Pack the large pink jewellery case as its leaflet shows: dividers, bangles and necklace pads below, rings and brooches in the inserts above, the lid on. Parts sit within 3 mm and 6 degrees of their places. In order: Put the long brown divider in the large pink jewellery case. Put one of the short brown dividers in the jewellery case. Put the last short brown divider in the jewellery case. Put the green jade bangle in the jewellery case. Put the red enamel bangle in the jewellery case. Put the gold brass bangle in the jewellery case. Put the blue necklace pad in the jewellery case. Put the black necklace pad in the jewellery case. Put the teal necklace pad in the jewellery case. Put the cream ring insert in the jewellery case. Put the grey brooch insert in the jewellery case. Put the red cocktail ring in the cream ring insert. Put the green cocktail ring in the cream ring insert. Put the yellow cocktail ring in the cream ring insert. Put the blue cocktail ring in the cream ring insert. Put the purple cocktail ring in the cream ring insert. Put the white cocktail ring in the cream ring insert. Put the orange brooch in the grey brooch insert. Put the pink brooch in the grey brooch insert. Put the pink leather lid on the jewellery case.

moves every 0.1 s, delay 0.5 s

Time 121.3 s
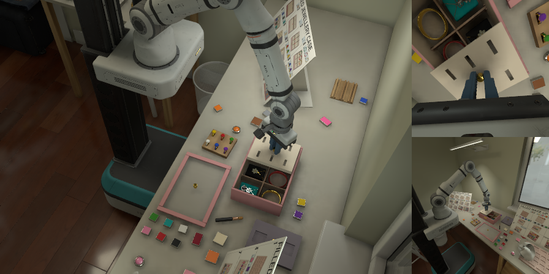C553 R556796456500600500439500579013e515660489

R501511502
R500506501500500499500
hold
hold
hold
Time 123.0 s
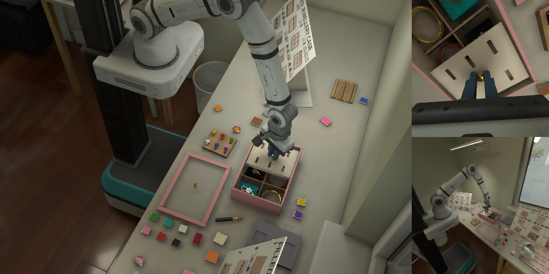C553 R555805455500600501439499579013e518665485

R500501500
R500500500500500500515
R500500500500500500511
hold
hold
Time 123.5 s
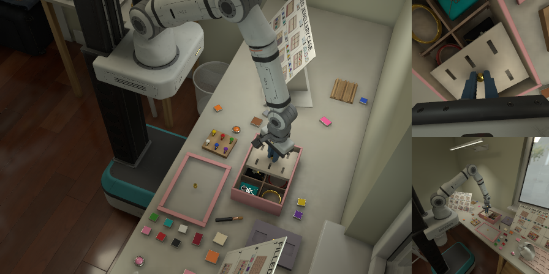C553 R555807455500600501439500579013e519667485

hold
hold
hold
hold
R500493500
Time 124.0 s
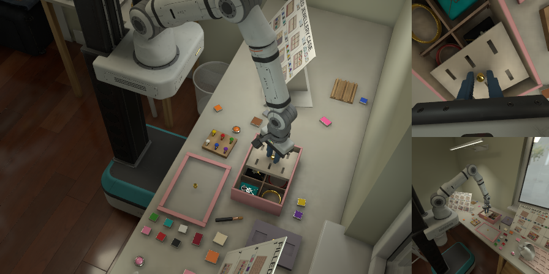C553 R555807455500600501439500579024e519667485

R499484498
R499475491
R498472479500500500510
R497479461
R497490445
R497499438500501501500
R497503437
R496504438
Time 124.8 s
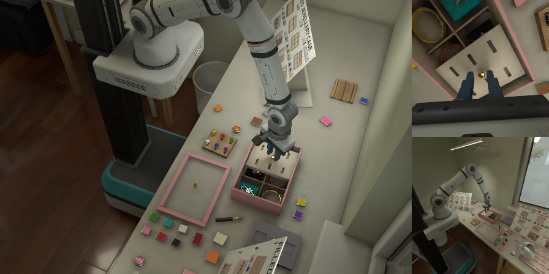C553 R555798451501600501439500579024e515662485

R496504438
R496504438
R496504438499501500500
R496504441
R497504446
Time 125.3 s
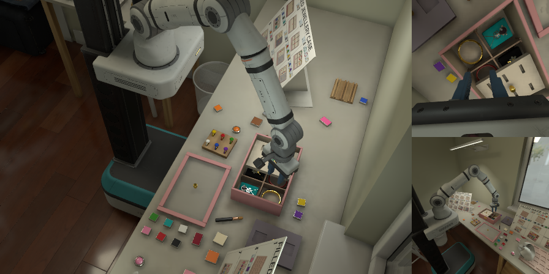C553 R553796423500600501439499580034e510673471

R498503460
R499502475
R500500489
hold
hold
